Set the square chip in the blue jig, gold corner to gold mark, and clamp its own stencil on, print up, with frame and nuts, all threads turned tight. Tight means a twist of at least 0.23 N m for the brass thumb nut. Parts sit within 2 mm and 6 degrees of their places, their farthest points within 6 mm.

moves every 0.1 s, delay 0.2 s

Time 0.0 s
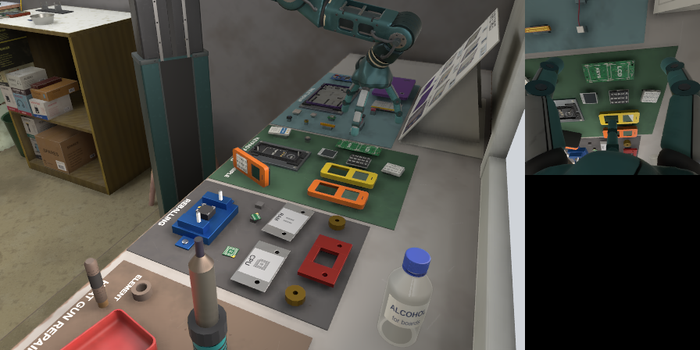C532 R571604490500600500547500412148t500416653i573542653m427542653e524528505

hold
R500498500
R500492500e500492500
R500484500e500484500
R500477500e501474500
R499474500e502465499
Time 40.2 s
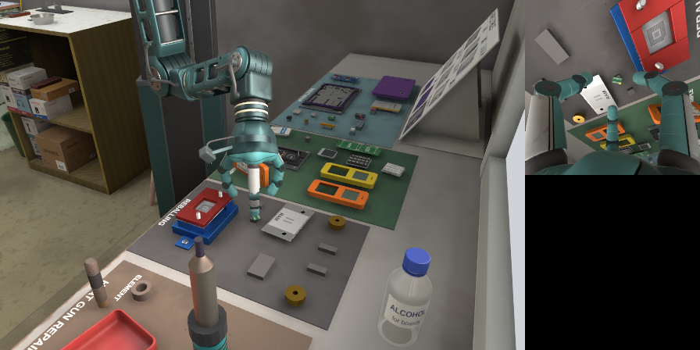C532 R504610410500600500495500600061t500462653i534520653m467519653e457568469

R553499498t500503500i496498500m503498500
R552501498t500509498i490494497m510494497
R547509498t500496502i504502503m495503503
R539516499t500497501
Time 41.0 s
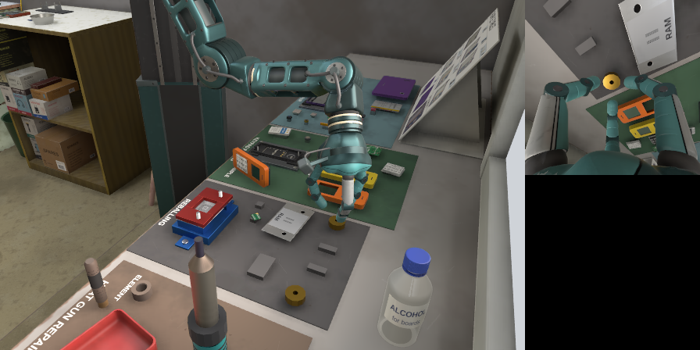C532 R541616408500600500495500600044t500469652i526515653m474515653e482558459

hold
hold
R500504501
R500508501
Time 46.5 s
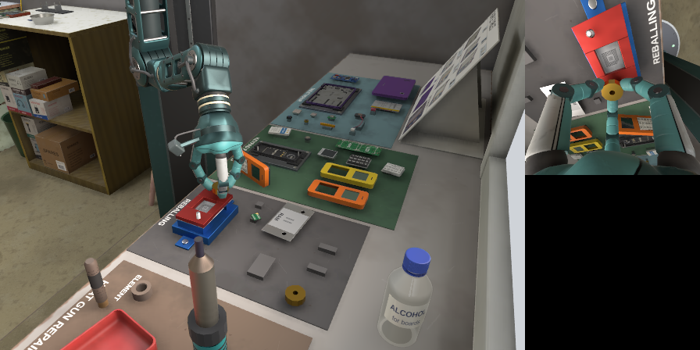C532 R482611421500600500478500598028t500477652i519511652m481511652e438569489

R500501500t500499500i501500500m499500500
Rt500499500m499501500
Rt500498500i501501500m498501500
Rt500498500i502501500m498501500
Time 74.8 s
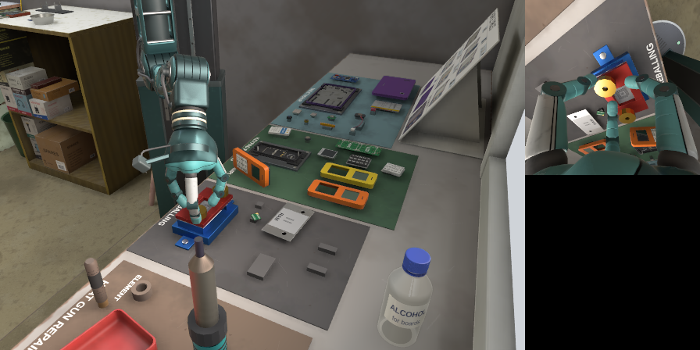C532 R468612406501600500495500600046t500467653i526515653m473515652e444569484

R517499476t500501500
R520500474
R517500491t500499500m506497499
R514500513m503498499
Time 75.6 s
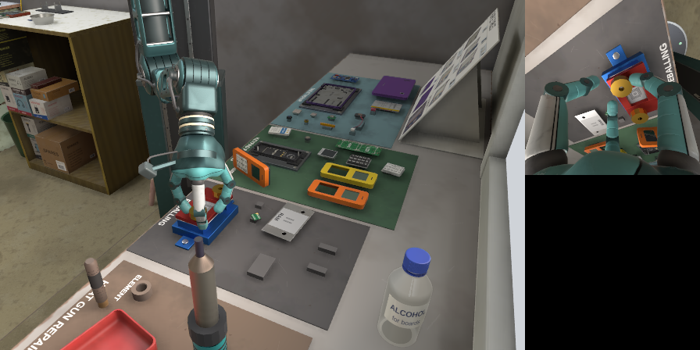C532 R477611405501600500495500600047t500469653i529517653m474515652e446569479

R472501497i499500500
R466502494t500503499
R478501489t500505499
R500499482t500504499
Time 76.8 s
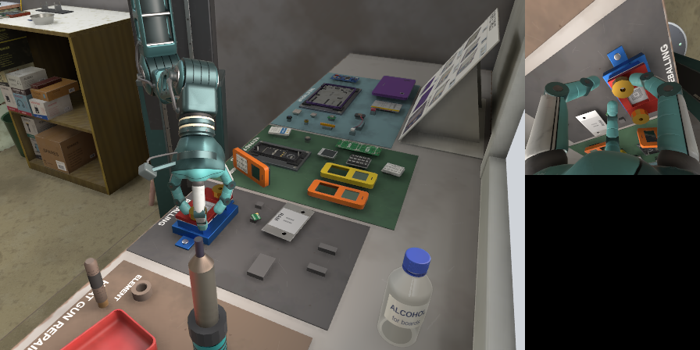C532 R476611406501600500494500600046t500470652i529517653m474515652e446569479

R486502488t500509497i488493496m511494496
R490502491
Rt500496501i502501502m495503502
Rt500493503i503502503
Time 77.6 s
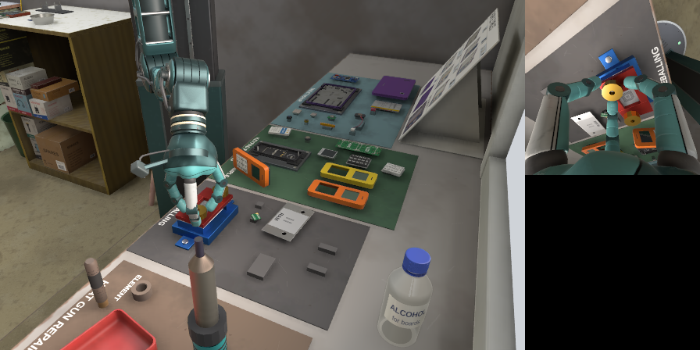C532 R472612403501600500495500600032t500476651i522512651m480512651e446569479

R500499500500504500500t500516493i480489489m522487487
R500499500500523500500t500517492i479488488m524486486
R500500500500543500500t500518491i478487487m525486485
R500500500500553501500
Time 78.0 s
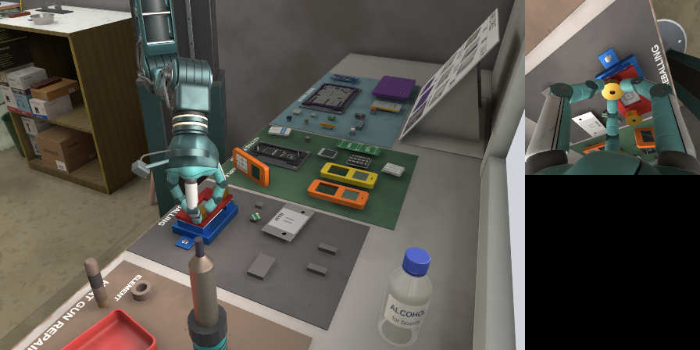C532 R472612403501600500508499600027t500478651i519511650m481511650e446569478

R500499500500556501500
R500499500500557500500
R500499500500554500500
R500499500500535500500
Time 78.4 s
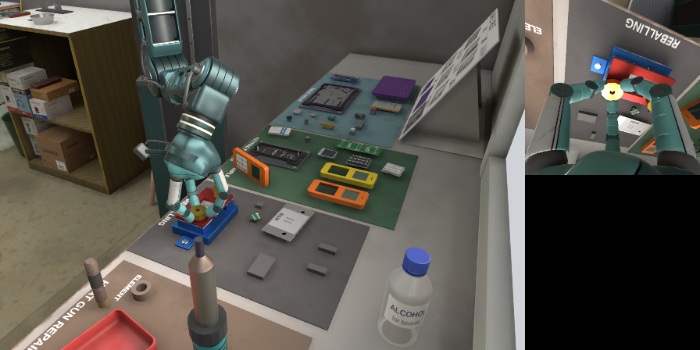C532 R472612403500600500576500565027t500478651i519511650m482511650e452569470

R500499500500515500500
hold
hold
hold
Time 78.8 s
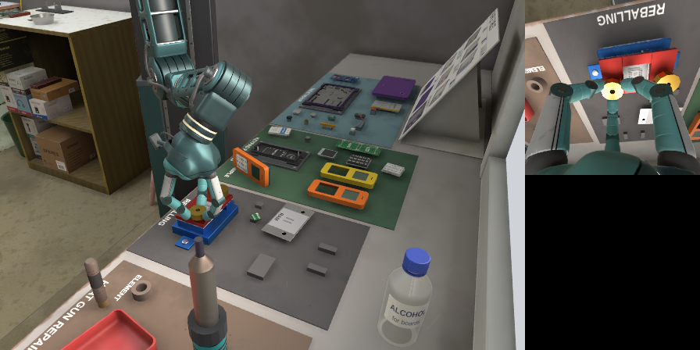C532 R472612403500600500591500541027t500477651i520511651m482510651e454568465

hold
Rt500510496i488493494m512493494
Rt500501500i499500500m499500500
Rt500499500i501500500m499501500
Ri501501500m498501500
Rt500499500
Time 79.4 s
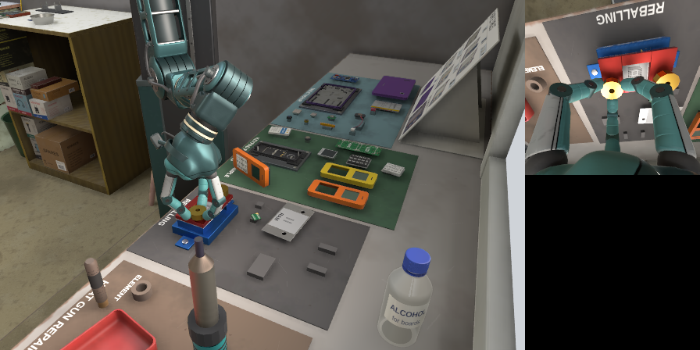C532 R473612403500600499591500540030t500475651i521512651m482511651e454568465

hold
Rt500499500
hold
hold
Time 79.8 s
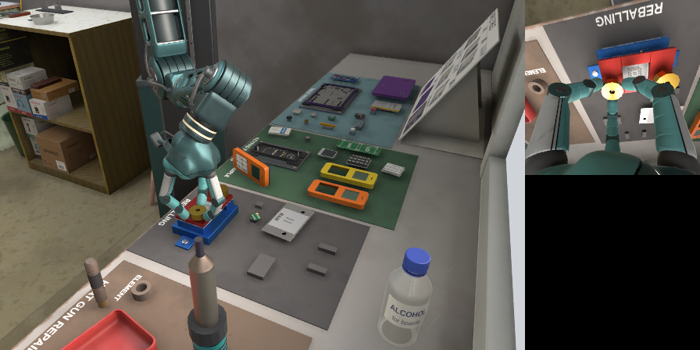C532 R472612403500600500592500539033t500474651i521512651m479512651e454568465

Rt500501499
hold
R500500501m501499499
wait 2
Rt500501500
hold
R499499500t500498500i503501500m499500499
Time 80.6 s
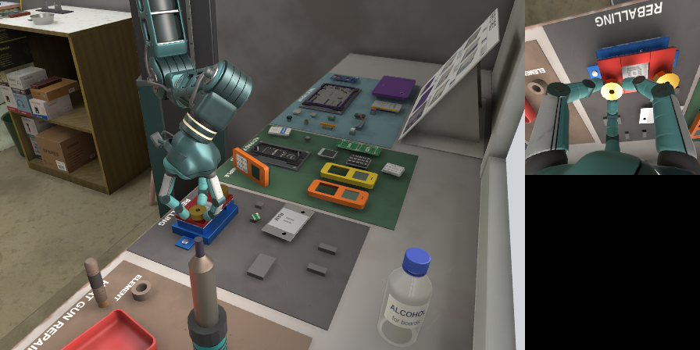C532 R472612403500600500592500539033t500474651i521512651m479512651e454568465

R499493501499500500500t500490501i509505501m490506500
R500486501498499500500t500487501i510506501m487508501
R500479500499493500500t500490501i509505501
R500476500500488501500m494503502
R500475500501484501500
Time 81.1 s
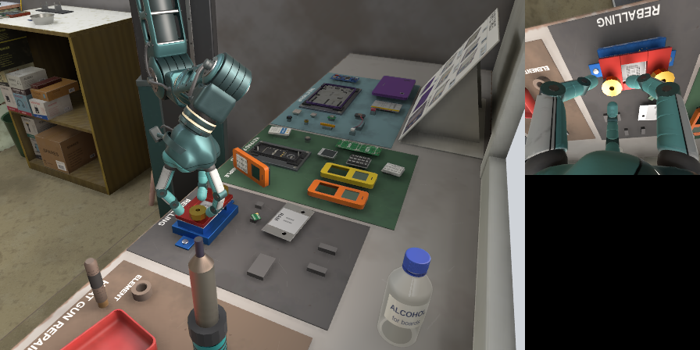C532 R472606403500600498591500542056t500463652i530517652m468518651e454568465

R500477500501483500500
R500482499501486500500
R500488500501490500500
R500494500500494500500
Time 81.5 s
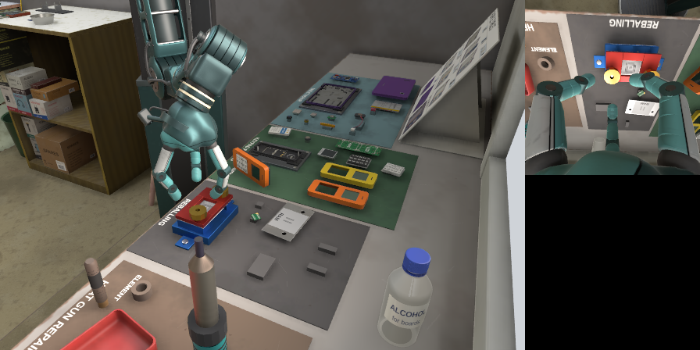C532 R472597403500600499579501561060t500462652i532519652m466519653e455568465

R500498500500498500500
hold
hold
hold
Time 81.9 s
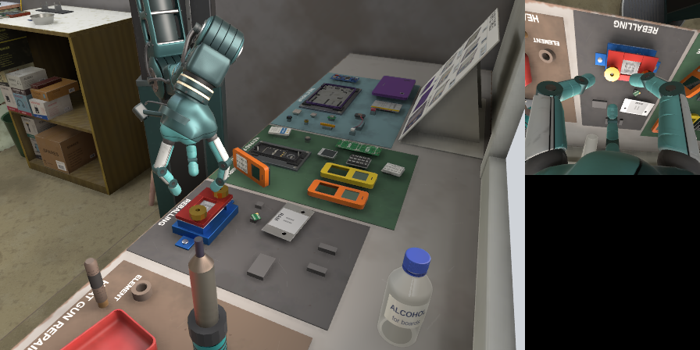C532 R472595403500600500576500565060t500462652i532519652m466519653e455568465

hold
hold
hold
hold
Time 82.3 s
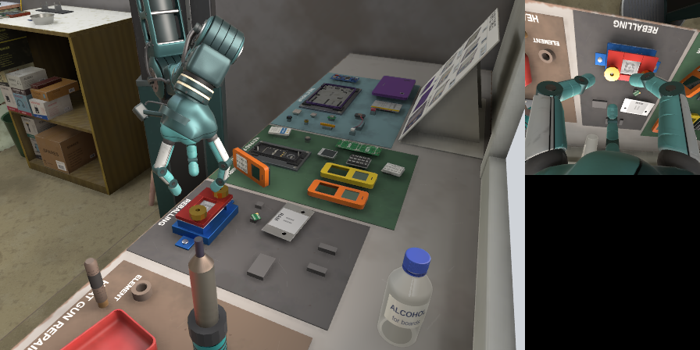C532 R472595403500600500576500565060t500462652i532519652m466519653e455568465

hold
hold
hold
hold
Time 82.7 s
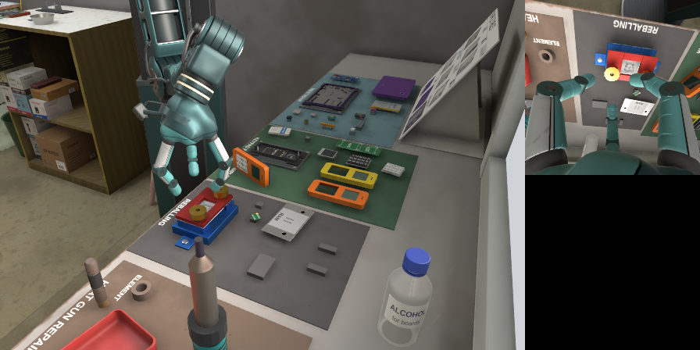C532 R472595403500600500576500565060t500462652i532519652m466519653e455568465

done
